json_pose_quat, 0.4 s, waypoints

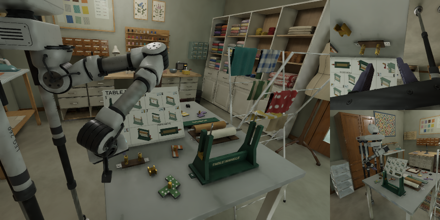R 427 -162 115, 10 64 -77, -95 -16 -25, 52. Base. Camera 483 -647 500, 22 89 -39, 97 -22 6
{"arm": {"position": [0.427, -0.162, 0.115], "rotation": [0.299, -0.743, 0.575, 0.166], "gripper": 0.052}, "base": [0.000, 0.000, 0.000]}

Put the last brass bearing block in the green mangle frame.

{"base": [0.024, -0.057, 0.042]}
